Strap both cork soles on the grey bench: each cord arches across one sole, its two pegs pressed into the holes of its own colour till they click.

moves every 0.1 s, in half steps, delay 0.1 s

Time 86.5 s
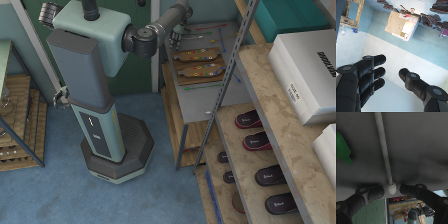C557 R520827611460591486515492401022t500480628i523602629m500519631r477598633e522727554 L341858490473506404592530476022t500521645i523481647m500481647r477481647e354779571

hold
hold
R504498494
R506498494t500502501m500498500
Rt500505500m500495500
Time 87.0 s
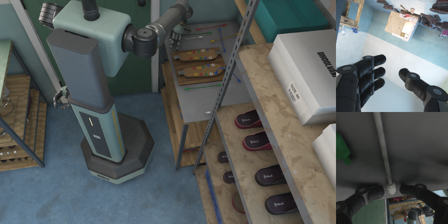C557 R520827610460591486515491401022t500479629i523602629m500519631r477598633e522727554 L341858490473506404592530476022t500521645i523481647m500481647r477481647e354779571

Rm500495500
Rt500504500m500495500
Rt500503500m500495500
Rt500503500m500495500
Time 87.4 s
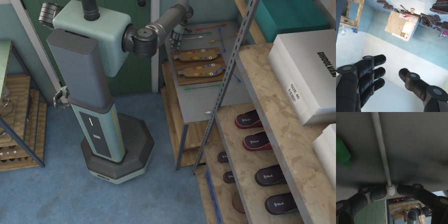C557 R521827610460591486515491401013t500484629i523602629m500514631r477598633e522727554 L341858490473506404592530476022t500521645i523481647m500481647r477481647e354779571

Rt500503500m500495500
Rt500499500m500499500
Rt500501499i500498502m500497498r500503497
Rt500502498i500494505m500495496r500499500
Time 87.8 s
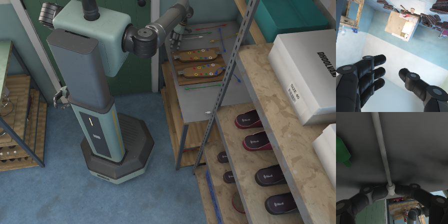C557 R521827610460591486514491401009t500485629i523602629m500511631r477598633e522727554 L341858490473506404592530476022t500521645i523481647m500481647r477481647e354779571

R500500496r500497502
Rt500503498i500494505m500495497r500497503
R498500496i500494505m500495498r500498501
R498502496t500503499i500494505r500499500
